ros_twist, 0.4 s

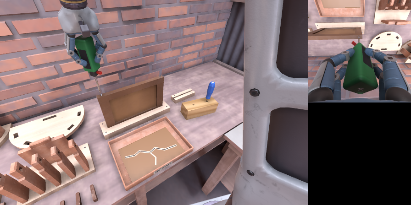R 767 290 390, 21 9 -97, -33 94 1, 22, tips 19 -19 146, 18 20 146, -18 17 146, -18 -17 145. Base. Head -12 41. Camera 289 173 581, 74 -16 -66, -21 -98 0

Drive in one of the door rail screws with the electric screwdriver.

twist: {linear: {x: 0.001, y: 0.000, z: -0.026}, angular: {x: 0.00, y: 0.00, z: 0.00}}
gripper: {position: 0.008}
thumb: {thumb_x: 0.000, thumb_y: 0.000, thumb_z: 0.000}
index: {index_x: 0.000, index_y: 0.000, index_z: 0.000}
middle: {middle_x: 0.000, middle_y: 0.000, middle_z: 0.000}
ring: {ring_x: 0.000, ring_y: 0.000, ring_z: 0.000}
cmd_vel: {linear: {x: 0.000, y: 0.000}, angular: {z: 0.000}}
head: {pan: 0.00, tilt: 0.00}
